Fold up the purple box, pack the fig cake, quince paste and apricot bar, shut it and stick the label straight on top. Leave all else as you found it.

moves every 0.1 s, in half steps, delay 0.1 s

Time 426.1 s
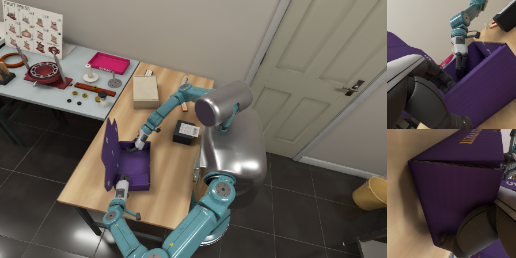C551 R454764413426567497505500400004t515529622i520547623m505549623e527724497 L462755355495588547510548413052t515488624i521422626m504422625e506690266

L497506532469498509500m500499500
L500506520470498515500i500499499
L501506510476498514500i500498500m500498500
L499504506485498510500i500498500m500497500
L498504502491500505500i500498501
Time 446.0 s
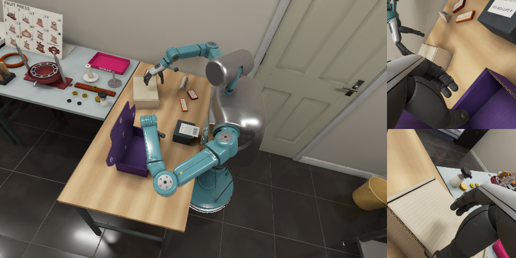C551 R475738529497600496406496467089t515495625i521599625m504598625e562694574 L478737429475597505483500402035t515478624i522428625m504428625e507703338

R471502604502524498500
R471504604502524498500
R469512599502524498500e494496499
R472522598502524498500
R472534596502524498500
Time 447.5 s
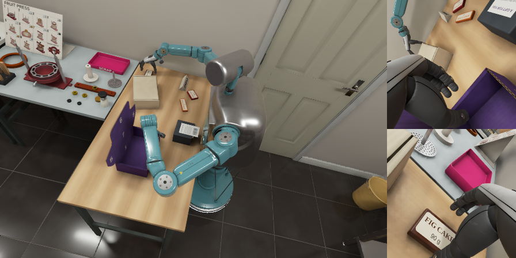C551 R459760585500600500401500513089t515495625i521599625m504598625e552701571 L478737429475597505483500402035t515478624i522428625m504428625e507703338

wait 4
R498500498
hold
hold
hold
R498506500t500505500i500493500m500494500
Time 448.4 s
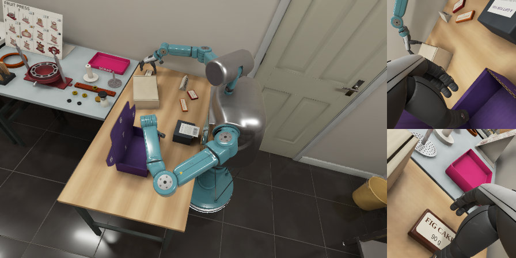C551 R459760585500600500401500513089t515495625i521599625m504598625e552701571 L478737429475597505483500402035t515478624i522428625m504428625e507703338

R496514498t500510500i500487500m500489500
R494524497500498500500t500511500i500487500m500488500
R496528500t500510499i500487500m500488500
R498524500t500510499i500488500m500488500
R498518500t500510500i500495500m500494500
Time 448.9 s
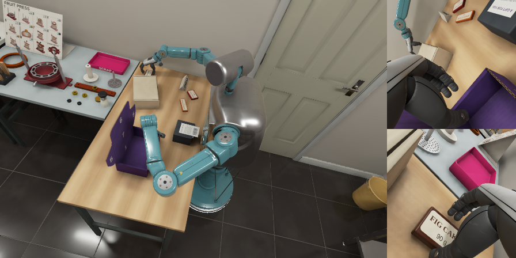C551 R458765585500600500401500512059t515508624i521582625m504584625e551703569 L478737429475597505483500402035t515478624i522428625m504428625e507703338

Rt500499500i500496500m500495500
R500504500t500501500i500499500m500500499
Rt500504500i500495500m500499500
Rt500508500m500499500
Rt500509500i500494500m500497500
Ri500494499
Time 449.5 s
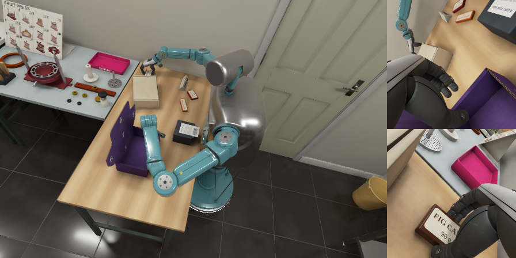C551 R458767585500600500401500512050t515513624i521577625m504578625e550704569 L478737429475597505483500402035t515478624i522428625m504428625e507703338

Rt501508499i500493499m500496499
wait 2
R500494500
R500488500
R500478500
R500474500
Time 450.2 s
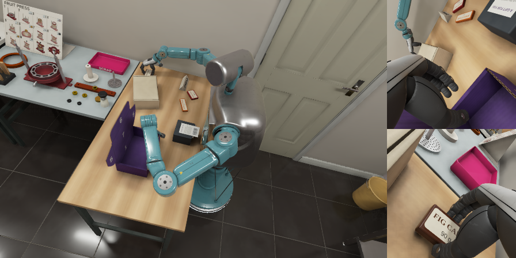C551 R458765585500600500401500512047t515514624i521576625m504576625e550704569 L478737429475597505483500402035t515478624i522428625m504428625e507703338

R500474500
R500480500
R500488500
hold
hold
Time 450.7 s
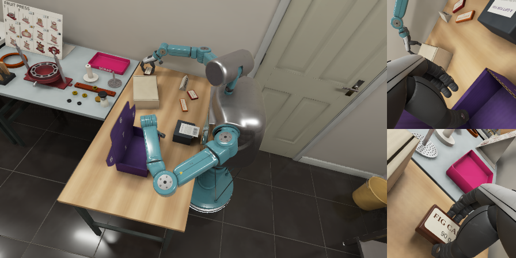C551 R458761585500600500401500512047t515514624i521576625m504576625e551702570 L478737429475597505483500402035t515478624i522428625m504428625e507703338

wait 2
L500498500
R500492500e498494498 L500492500e504500502
R500478500e501490494 L502480500e508494505
R500462500e501482490 L502466500e511484507
R500454498e501476488 L502454500500500502500e513474509
R500446500e501470488 L500446500e511466509
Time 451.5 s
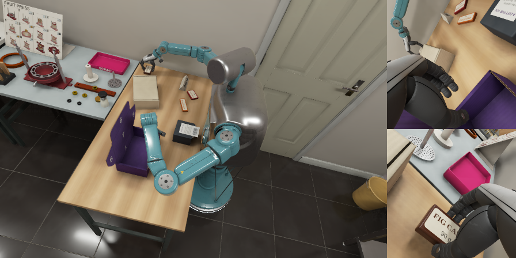C551 R458756585500600500401500512047t515514624i521576625m504576625e551700569 L478733429475597505483500402035t515478624i522428625m504428625e508702339

R500448500e499470490 L500448500e511464509
R500454500e499470490 L500456500e511466507
R500458500e499470490 L500460500e511466507
R500458500e499468490 L500458498e509466507
R500460500e497468490 L500460500e509466507
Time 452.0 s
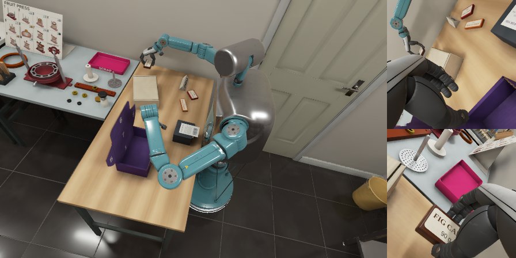C551 R458743585500600500401500512047t515514624i521576625m504576625e551692566 L478720429474596505483500402035t515478624i522428625m504428625e511692341

R500460500e497468490 L500462500e509466507
R500464500e497468488 L498464500e509466507
R500462500e497468488 L498464500e510466505
R500460498e497468488 L500460500e509466507
R500460500e495466487 L500460500e509466507
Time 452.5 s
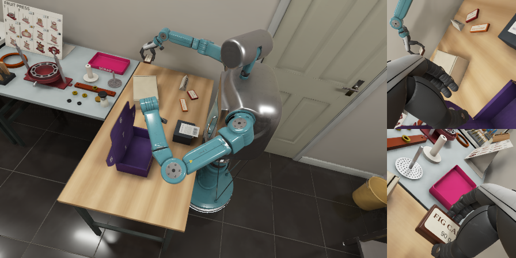C551 R458733585500600500401500512047t515514624i521576625m504576625e550683563 L478710429474596505483500402035t515478624i522428625m504428625e513683343

R498460500e493464487 L500460500e509466507
R500462500e494466485 L500462500e509468509
R498468500e494468483 L500468500500500498500e511470507
R500480500e494476483 L500478500e509480507
Re495492489 L500492500e505496507
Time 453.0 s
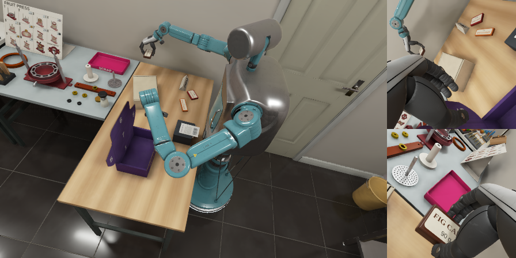C551 R458723585500600500401500512047t515514624i521576625m504576625e549674559 L478700429474597505483500402035t515478624i522428625m504428625e516675345

hold
hold
hold
hold
hold
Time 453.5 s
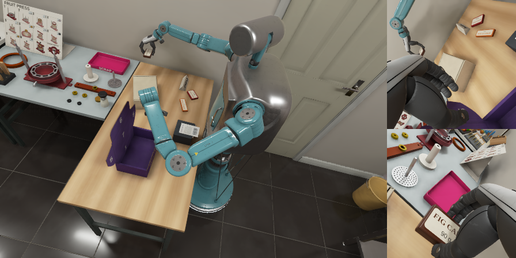C551 R457722585500600500401500512047t515514624i521576625m504576625e548673558 L478699429475597505483500402035t515478624i522428625m504428625e517674346

B500504499
B500514496
R500498498 B500528493
B500541489
B500551486
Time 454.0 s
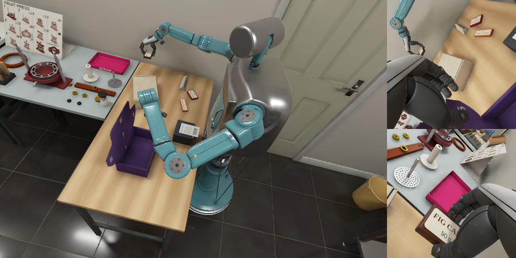C551 R459723581500600500401500513047t515514624i521576625m504576625e549673553 L478699426475597505481500402035t515478624i522428625m504428625e515674341

B500557485
B501560484
B501558484
B500553486
L500500502 B500543488
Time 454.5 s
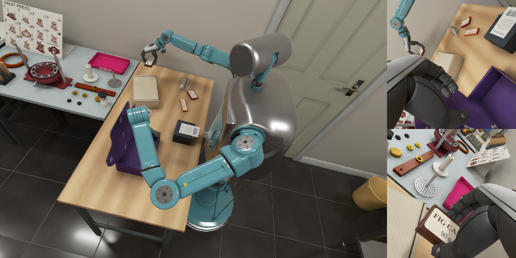C551 R464722557500600500402500519047t515514624i521576625m504576625e552673525 L474699401475597506476500403035t515478624i522428625m504428625e507674315

B500531491
B500517495
hold
Rm500498500
hold
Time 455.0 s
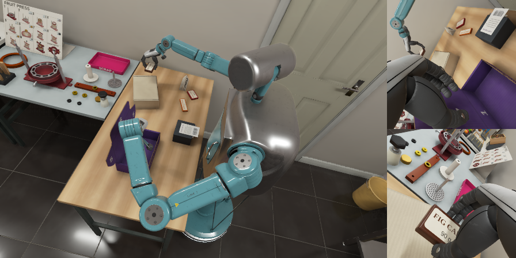C551 R466722546500600500402500521047t515514624i521576625m504576625e554673511 L471699389475597507473501404035t515478624i522428625m504428625e502674303

hold
hold
hold
hold
R506502483 L499486488
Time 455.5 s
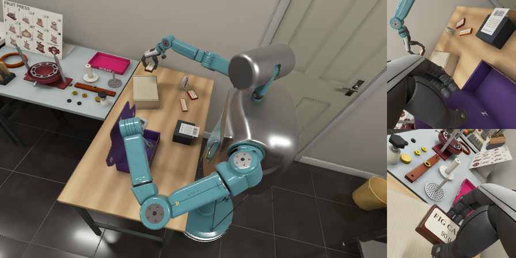C551 R466722547500600500402500521047t515514624i521576625m504576625e554673511 L472699390475597507473500404035t515478624i522428625m504428625e502674303

R512504459 L497468472
R521508432 L497444451
R528512410 L497430437
R533514395 L494432439
R534512391498498500500 L495444449
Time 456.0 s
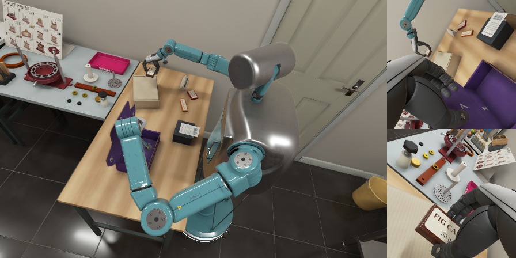C551 R470724534500600501402500521047t515514624i521576625m504576625e564677514 L471688381475597507473500404035t515478624i522428625m504428625e503669297

R531512393 L497466470
R531514393 L499484488
R531514393
R531512393500498500500 L500500500
R531512393
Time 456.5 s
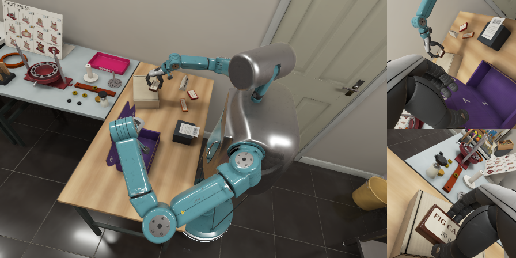C551 R478728506499600500402499521047t515514624i521576625m504576625e574681515 L470680374475597507473500404035t515478624i522428625m504428625e504665293

R531514393
R523514392498498498500
R515514393
R497514393e458544455
R481514391e446544444
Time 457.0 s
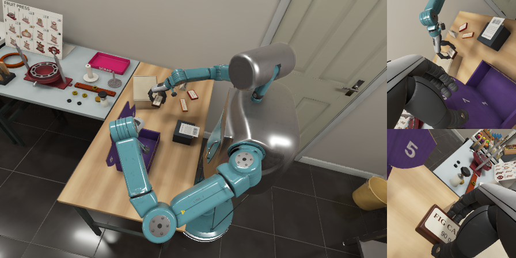C551 R485731477500600500402500519047t515514624i521576625m504576625e572690509 L470680374475597507473500404035t515478624i522428625m504428625e504665293

R471514392500498500500e439544433
R469514392e439542427
R469516394500498500500e440536423
R469514394e444528422
R469514392e446520418
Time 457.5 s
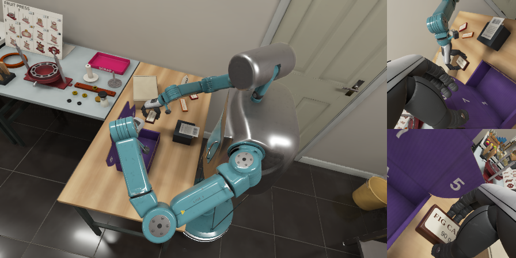C551 R478735449500600500402500518047t515514624i521576625m504576625e557701492 L470680374475597507473500404035t515478624i522428625m504428625e504665293

R469514392
R469514394500498500500
R470514400
R478510421
R486506446
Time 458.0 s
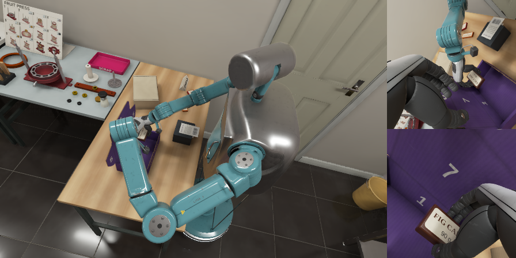C551 R470740421501600500402500518047t515514624i521576625m504576625e544705469 L470680374475597507473500404035t515478624i522428625m504428625e504665293

R493504473
hold
hold
hold
hold
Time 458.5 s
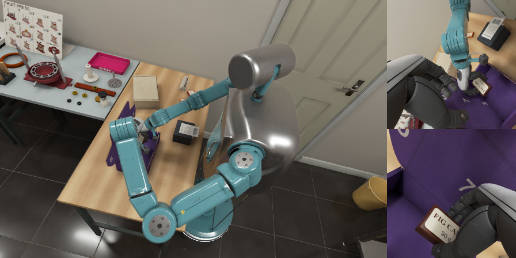C551 R468741414500600500402500517047t515514624i521576625m504576625e542705463 L470680374475597507473500404035t515478624i522428625m504428625e504665293

hold
R500500502
hold
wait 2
R502508500
R502520500
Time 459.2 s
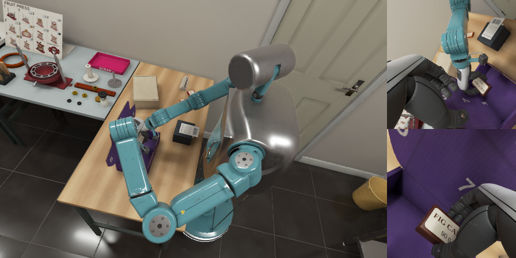C551 R468741414500600500402500517047t515514624i521576625m504576625e542705463 L470680374475597507473500404035t515478624i522428625m504428625e504665293

R504538500
R504552502e512510503
R505560511e515510510
R506562521
R505560527
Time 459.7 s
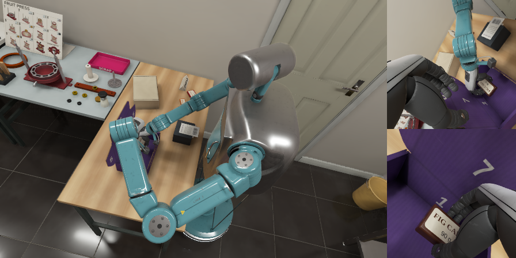C551 R469753416500600500402500517047t515514624i521576625m504576625e544707464 L470680374475597507473500404035t515478624i522428625m504428625e504665293

R505556525
R502546516
R501536508
R500522502
R502512500
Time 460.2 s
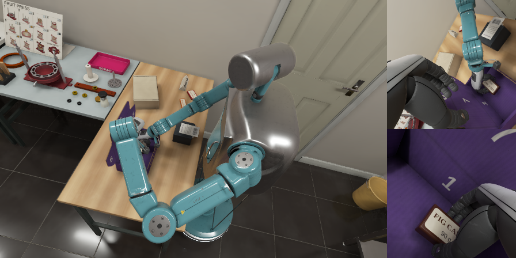C551 R470765420500600500402500517047t515514624i521576625m504576625e549709465 L470680374475597507473500404035t515478624i522428625m504428625e504665293

hold
R500500500
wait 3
R500500500t500506500i500495499m500499500
Rt500502500i500498500
Rt500499500i500501500m500501500
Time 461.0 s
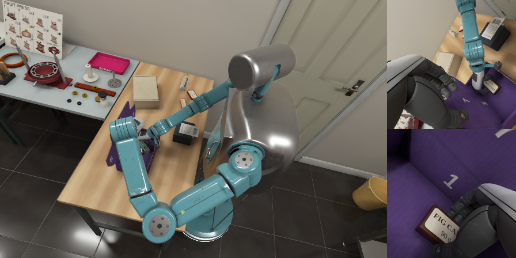C551 R470766420500600500401500517047t515514624i521575625m504576625e549709465 L470680374475597507473500404035t515478624i522428625m504428625e504665293

Rt500499500i500502500
Rt500498500i500502500m500502500
Rt500498500i500502500m500503500
Rt500495500i500507500m500507500
Rt500491500i500512500m500512500
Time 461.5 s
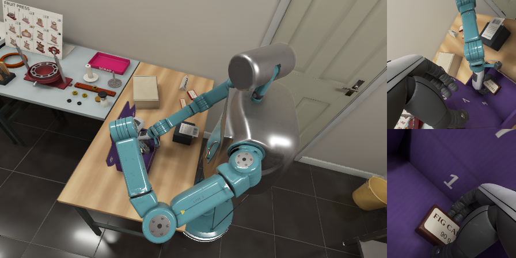C551 R470766420500600500401500517053t515511624i521578625m504579625e549709465 L470680374475597507473500404035t515478624i522428625m504428625e504665293

Rt500486500i500516500m500515500
Rt500487500i500514500m500514500
Rt500492500i500509500
hold
hold
